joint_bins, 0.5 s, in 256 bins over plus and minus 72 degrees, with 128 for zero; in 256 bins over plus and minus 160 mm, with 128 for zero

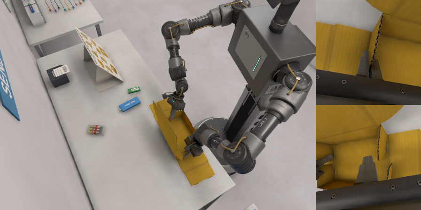R joints 76 12 -113 98 -33 -33 -34, 511 33 99, 36 43 -83, 31 -89 -33, 0. L joints 70 34 -116 104 -48 -48 -20, 489 254 25, 41 7 -91, 16 -99 0, 2. Torso joints 901. Base. Camera 765 678 1289, -14 -53 -84, -97 25 0

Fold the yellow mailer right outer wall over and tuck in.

118 163 123 156 162 123 100 0 128 128 128 128 128 128 128 0 128 128 128 128
